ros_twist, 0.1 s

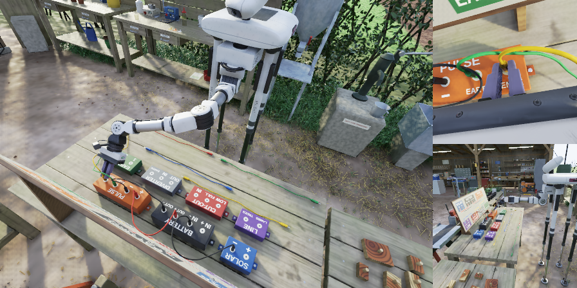R 916 -298 89, 68 0 -73, -1 -100 0, 11. Base. Camera 1208 311 854, -67 -24 -71, -42 90 9

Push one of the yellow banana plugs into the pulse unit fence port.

twist: {linear: {x: -0.001, y: 0.000, z: -0.005}, angular: {x: 0.00, y: 0.00, z: 0.00}}
gripper: {position: 0.000}
cmd_vel: {linear: {x: 0.000, y: 0.000}, angular: {z: 0.00}}
